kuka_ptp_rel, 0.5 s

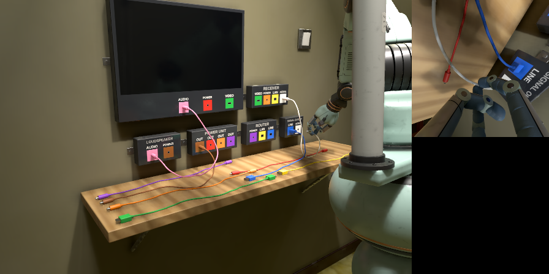R joints 46 44 108 -79 -26 45, 468 -358 887, 59 -5 -80, 80 -8 59, 13, tips 0 28 102, 8 0 142, -8 -1 141. Torso joints 312. Base. Camera -368 763 1171, 81 -54 -22, -56 -83 -1

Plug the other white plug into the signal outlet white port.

PTP_REL {A1 -1.20, A2 2.18, A3 -6.50, A4 -11.12, A5 -1.02, A6 9.84}
GRIP(15.0)
